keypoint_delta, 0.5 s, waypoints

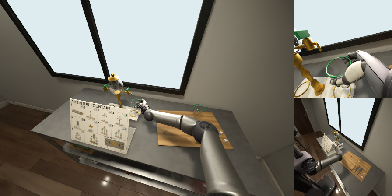R -79 527 542, -79 43 45, 50 1 87, 63, tips 12 3 105, 17 79 106, 3 78 105, -11 74 102. Base. Head 0 41. Camera 689, 0 66 75, 100 0 0

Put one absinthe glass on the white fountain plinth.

R470508518505500495481499475t502516499i500491501m500495500r500499500 B500500500
